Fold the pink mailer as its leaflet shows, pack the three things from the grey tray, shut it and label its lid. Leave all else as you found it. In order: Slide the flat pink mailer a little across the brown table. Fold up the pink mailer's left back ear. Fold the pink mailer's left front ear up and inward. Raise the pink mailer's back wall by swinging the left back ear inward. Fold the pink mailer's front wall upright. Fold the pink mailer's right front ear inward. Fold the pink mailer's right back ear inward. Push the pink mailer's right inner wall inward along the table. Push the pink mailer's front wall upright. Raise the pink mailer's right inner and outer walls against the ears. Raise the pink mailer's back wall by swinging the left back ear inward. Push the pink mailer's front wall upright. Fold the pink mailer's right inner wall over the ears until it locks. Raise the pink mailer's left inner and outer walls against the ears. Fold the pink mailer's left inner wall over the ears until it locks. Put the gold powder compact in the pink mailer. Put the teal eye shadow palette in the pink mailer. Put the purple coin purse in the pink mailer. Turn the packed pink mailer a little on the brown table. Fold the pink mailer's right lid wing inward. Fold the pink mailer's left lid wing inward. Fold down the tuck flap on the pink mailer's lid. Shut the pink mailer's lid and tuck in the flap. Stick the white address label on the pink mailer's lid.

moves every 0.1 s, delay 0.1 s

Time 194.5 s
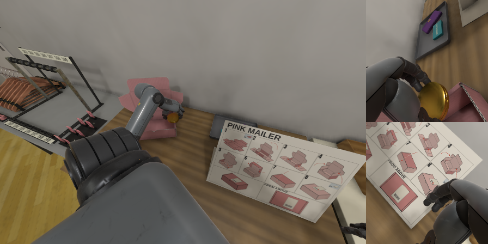C548 R619617239501598518507482598073t517502623i528592625m506591625r483591621e561610150 L483621369496597523402501479061t516491624i527413625m506414624r484420621e432616286 E549548

L461519498499493501500
L476537499500496501500
L490547499500498501500e508505477
L497547500e511506482
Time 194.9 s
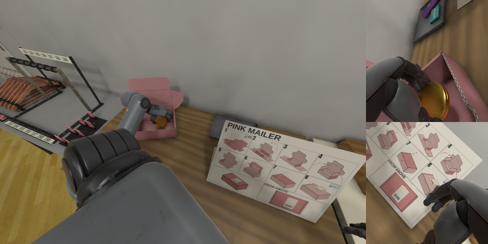C548 R619617239501598518507482598073t517502623i528592625m506591625r483591621e562610150 L468632368494597522404501471061t518491624i527413625m506414624r484420621e429616275 E549548

L501537500
L501524500t500488500i499508500m500505500
L500511500t500496500i500503500m500502500
Lt500501500i500499500m500499500r500499500
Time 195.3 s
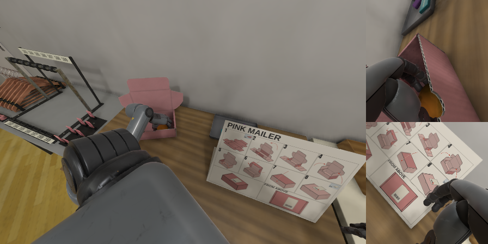C548 R619617239501598517507482598073t517502623i528592625m506591625r483591621e561610150 L468646368494597522404500471061t517491624i527413625m506414625r484420621e433617269 E549548

L500502499i500498500m500498500r500498500
Lt501501500i500498500m500498500r500497500
Lt500502500i500497500m500497500r500497500
Lt500507500i501493500m500495500r499493500
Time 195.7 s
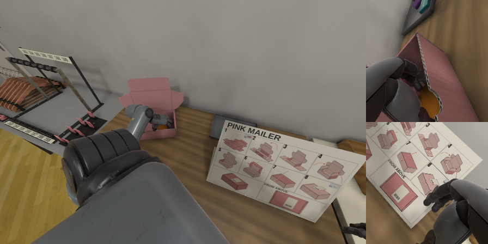C548 R619617239501598518507482598073t517502623i528592625m506591625r483591621e561610150 L468646368494597522404501471065t517493624i527412625m506412625r484418621e433617269 E549548

Li501493500r499491500
Lt500504500i501492500r499492500
hold
Li500495499
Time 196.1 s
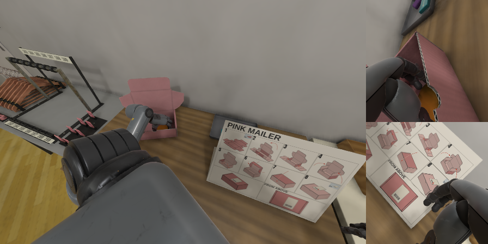C548 R619617239501598518507482598073t517502623i528592625m506591625r483591621e561610150 L468646368494597522404501471076t517499624i528405625m506408625r483409621e433617269 E549548

hold
hold
L500487501i500499500
L500472501i500501500
L501457500i500504501
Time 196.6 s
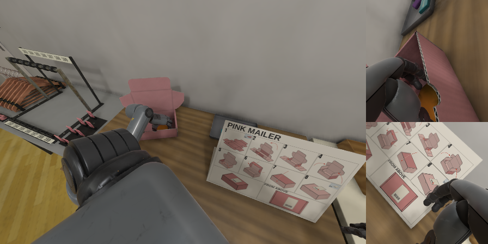C548 R619617239501598518507482598073t517502623i528592625m506591625r483591621e561610150 L468644368494597522404500471078t517499624i528402624m506407625r483408621e432617269 E549548

L503451500t500501500i500505501m500499500r500499500
L517458502499502500500i500504500
L534471504498504500500t500502500i500501500m500498500r500498500
L547485506498505500500e512504533
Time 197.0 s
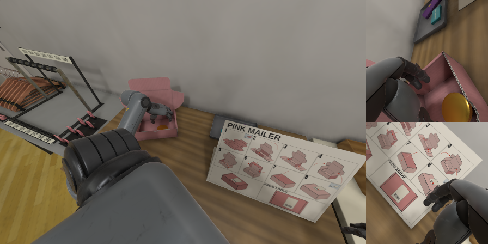C548 R619617239501598518507482598073t517502623i528592625m506591625r483591621e562610150 L471626368494597522404500472077t517500624i528406625m506407625r483407621e429615277 E549548

L553495507498505500500t500502500i500497500m500498500r500497500e518505532
L554500507498506500500i500498500m500498500
L554500506498506500500t500502500i500498500m500497500r500497500
L554500506498506499500m500498500
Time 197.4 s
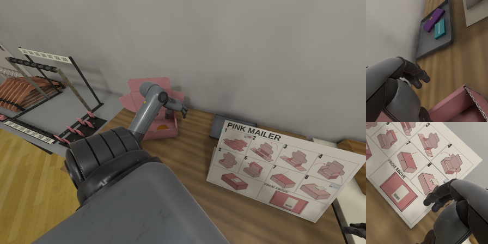C548 R619617239501598517507482598073t517502623i528592625m506591625r483591621e561610150 L492622371495598519402499479081t517502624i528405625m506405625r483405621e435617291 E549548

L555500507498506499500t500502500i500498500m500498500r500498500
L555500506498506500500t500502500i500498500
L555500505498506500500t500503500i500497500m500497500r500498500
L554501502498507499500t500502500m500498500e533497524
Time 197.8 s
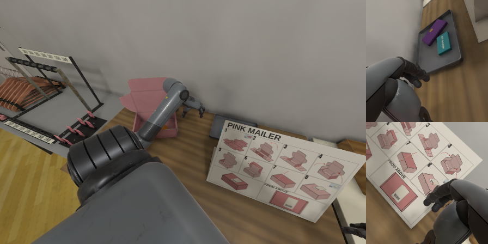C548 R619617239501598517507482598073t517502623i528592625m506591625r483591621e561610150 L516622374496599516401498488085t517504624i528402625m506403625r483402621e446616305 E549548

L554503498497508499500t500502500i500498500m500497500r500497500e535497520
L553506492497510499500
L551508486496511500500t500502500i500498500m500497500r500497500
L548511479495513500500m500498500
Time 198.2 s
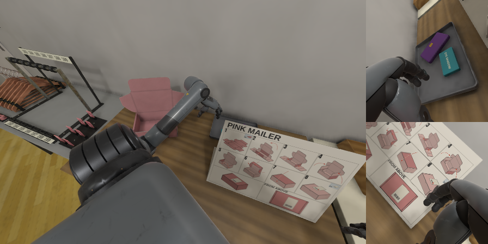C548 R619617239501598517507483598073t517502623i528592625m506591625r483591621e561610150 L539623373498599512400498501091t517507624i528400625m506400625r483400621e460614315 E549548

L545513473495514499500t500502500i500498500m500498500r500498500
L542516470495514499500
L538518470495514499500t500502500i500498500m500498500r500498500
L527523479496510500500r500498500
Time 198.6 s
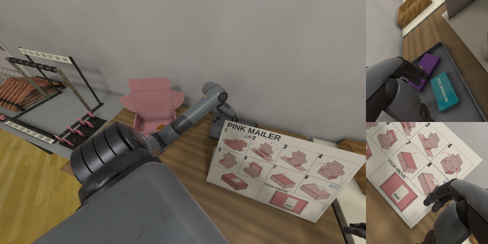C548 R619617239501598517507483598073t517502623i528592625m506591625r483591621e561610150 L559629362499600504402499521096t516509623i529397625m506397625r482397621e472613318 E549548

L515526488498505500500
L505518495499502499500
hold
hold
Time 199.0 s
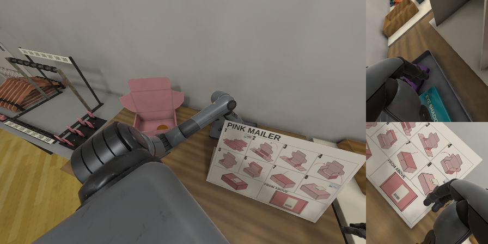C548 R619618239501598517507483598073t517502623i528592625m506591625r483591621e561610150 L567638355500600500405500531096t516510623i529398625m506396625r482396621e476613317 E549548

hold
L500507500t500501500i500498499m500499500r500499500
L500514501t500502500i500497499m500498500
L500517501r500499500e502504494
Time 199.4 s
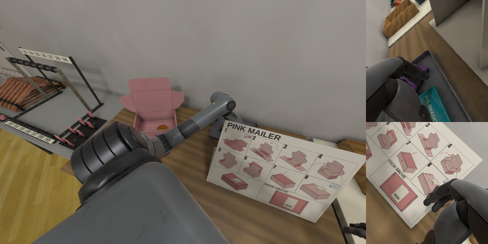C548 R619618239501598518507482598073t517502623i528592625m506591625r483591621e561610150 L567639356500600500405500531096t516510623i529398625m506396625r482395621e476614316 E549548

L500515500
L500509499
L499505499500500501500
L499503500r500502501
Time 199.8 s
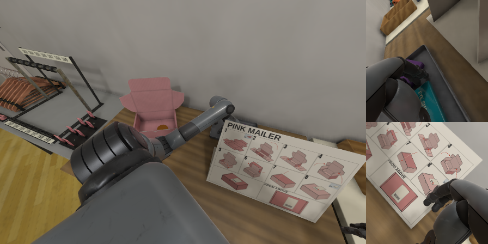C548 R619617239501598518507482598073t517502623i528592625m506591625r483591621e561610150 L568645356501600500405501531096t516512622i529395624m506394625r482392620e476615315 E549548

Lt500491502i500503501m500502500r501505501
Lt500489502i499508501m500508500r501511501
Li499511501m500511500r501514501
Li500501500m500500499r501507501
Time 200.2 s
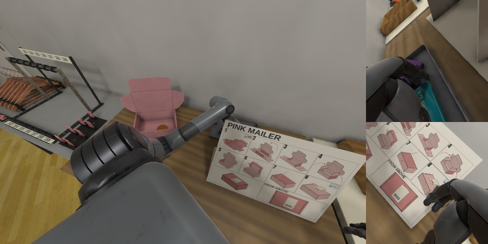C548 R619617239501598518507482598073t517502623i528592625m506591625r483591621e561610150 L568645356501600501405501531092t516506623i529398625m506397625r482394620e476615315 E549548

Lt501488501i500503501m500499500r501506501
Lt501480501i500507502m500502500
Lt501480501i499510502
hold
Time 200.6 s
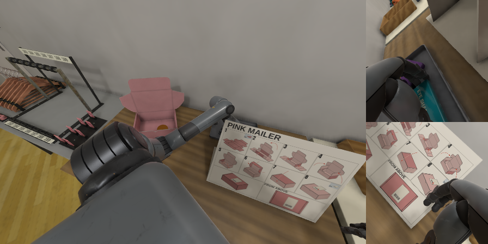C548 R619617239501598518507482598073t517502623i528592625m506591625r483591621e561610150 L568645356501600501405501531086t517502623i529399625m506399625r483400621e476615315 E549548

Li499511502m500505501r500504501
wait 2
L499488500
L496474502500498501500
L484468508500495501500
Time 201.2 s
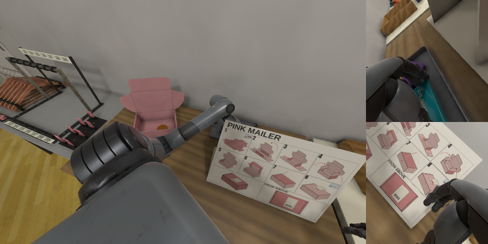C548 R619617239501598517507482598073t517502623i528592625m506591625r483591621e561610150 L567641356501600501405500530085t516501624i528400625m506400625r483401621e476615315 E549548

L469470514500491501500
L458475519499488500500
L454478521499487500500
L452481520500486500500
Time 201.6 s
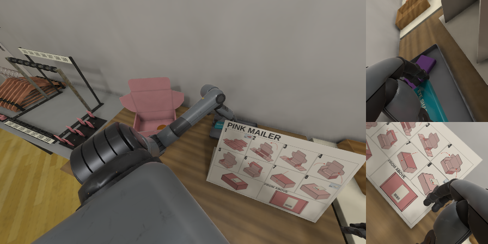C548 R619617239501598518507482598073t517502623i528592625m506591625r483591621e561610150 L553630362500600500401500516085t516501624i528400625m506400625r483401621e469614316 E549548

L451483518500485500500e475503491
L449486514500485501500
L447489510500485501500
L445492506500485500500
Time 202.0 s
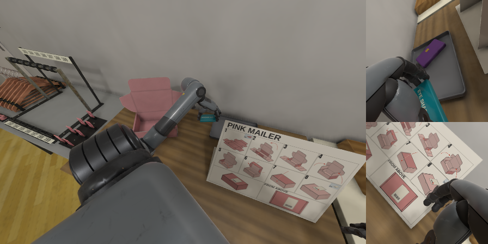C548 R619617239501598518507482598073t517502623i528592625m506591625r483591621e561610150 L532623369500600500400500494085t516501624i528400625m506400625r483401621e457615312 E549548

L445495503500485500500
L445497500500485500500
L445499498500484501500e479504470
L445499497499484501500
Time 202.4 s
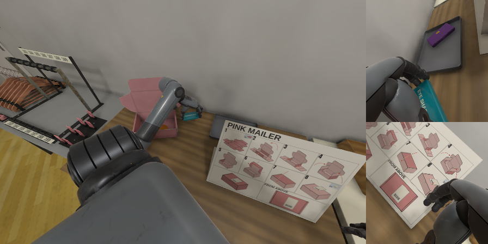C548 R619617239501598518507482598073t517502623i528592625m506591625r483591621e561610150 L508621370501600501404501472085t516501624i528400625m506400625r483401621e445617302 E549548

L445500497499485500500
L445500497500485500500
L444500497500485501500
L445499496500485501500
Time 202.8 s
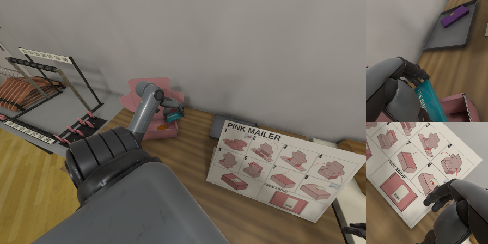C548 R619618239501598517507482598073t517502623i528592625m506591625r483591621e561610150 L484621368501600500413501450085t516501624i528400625m506400625r483401621e437618288 E549548

L445499496500485500500e492499475
L445500497500484500500e494499478
L447503497500485501500e495498480
L459518498500489501500e497498478
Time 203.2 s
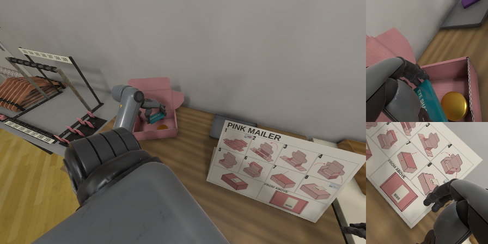C548 R619617239501598518507482598073t517502623i528592625m506591625r483591621e561610150 L460621367501600501427501432085t516501624i528400625m506400625r483401621e433618277 E549548

L474536499500493500500e492494474
L488547499e487491474
L496548499500499501500e488491479
L500538500e489492487
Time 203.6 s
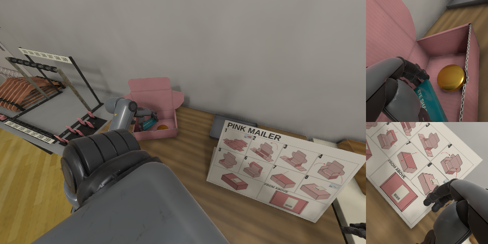C548 R619617239501598517507482598073t517502623i528592625m506591625r483591621e561610150 L450636366500600500433500425085t516501624i528400625m506400625r483401621e430615267 E549548

L500525500t501486501i499508501m500503500r500502500e489491492
L500512500500500500500t500495501i500503501m500501500r500501500e493494496
L500504499t500501500i500499500m500499500r500499500e498498498
Lt500501500i500499500m500499500r500499500e500500499
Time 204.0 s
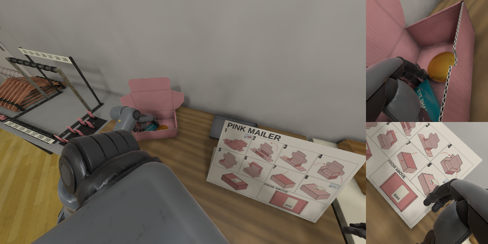C548 R619618239501598518507482598073t517502623i528592625m506591625r483591621e561610150 L450646366500600500434500425087t516502624i529399625m506399625r483400621e426612263 E549548

Lt500501500i500498500m500498500r500498500
Lt500502500i500498500m500497500r500497500
Lt500503500i500497499m500496500r500496500
Lm500498500
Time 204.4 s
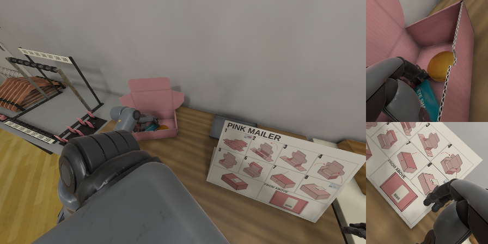C548 R619618239501598517507482598073t517502623i528592625m506591625r483591621e561610150 L450646366500600500434500425092t516505623i529396624m506397625r482397621e426612263 E549548

Lt500505500m500501500r500499500
Lr500501500
hold
Li500496499
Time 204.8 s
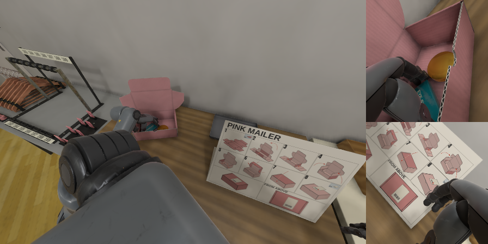C548 R619618239501598517507482598073t517502623i528592625m506591625r483591621e561610150 L450646366500600500434500425096t516510622i529398625m506397625r482396621e426612263 E549548

Li500495498
Li500497499
Li500501500
hold
Li500502501e485490499
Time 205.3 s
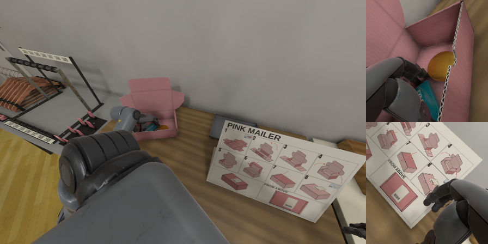C548 R619618239501598517507482598073t517502623i528592625m506591625r483591621e561610150 L450646366500600500434500425096t516510622i529395624m506397625r482397621e426612263 E549548

Lt501500501e471478499
Le467472500
Le469470502
L500501499e475473503
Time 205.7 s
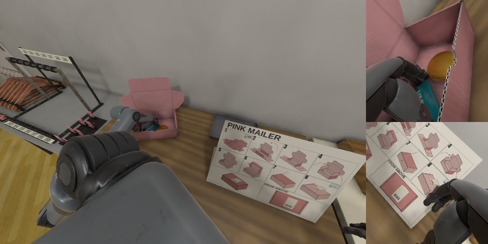C548 R619617239501598518507482598073t517502623i528592625m506591625r483591621e561610150 L450645366499600500434500425096t517509623i529396624m506397625r482397621e416605263 E549548

Le486485501
hold
hold
hold
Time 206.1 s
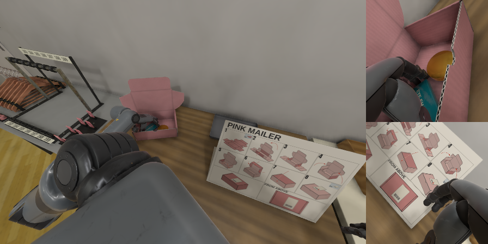C548 R619617239501598517507482598073t517502623i528592625m506591625r483591621e561610150 L450646366500600500434500425096t517510623i529397624m506397625r482397621e409597264 E549548

L500486500
L500471500
L500457500
L503451501
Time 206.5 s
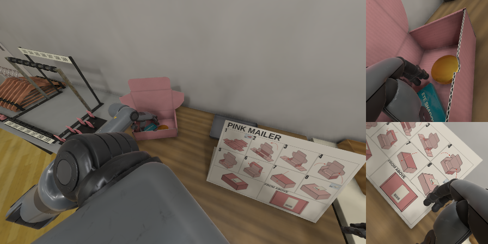C548 R619617239501598517507482598073t517502623i528592625m506591625r483591621e562610150 L450640366500600500434500425096t517510623i529397624m506397625r482397621e408596264 E549548

L519459503499503500500
L536472505499505499500i500501500
L548486506499507499500
L554496507499508500500t500499500
